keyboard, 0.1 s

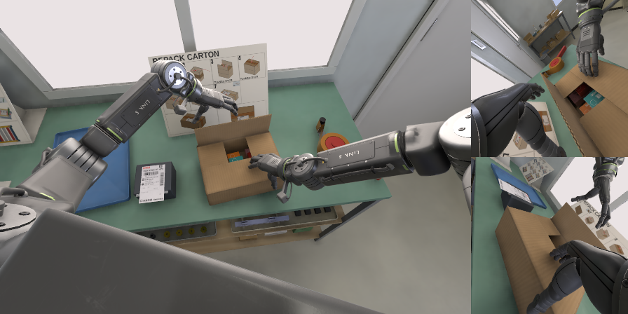R 86 642 318, -7 99 7, -71 -10 69, 81, tips 13 -11 103, 18 89 104, 4 89 105, -11 90 102, -24 88 86. L -63 545 469, 1 100 0, -97 1 -25, 81, tips 13 26 94, 17 -105 94, 4 -106 95, -11 -106 92, -25 -102 74. Base. Head 16 59. Camera 1573, 0 86 52, 100 0 0

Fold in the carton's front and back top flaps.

L> d1 f8 s6
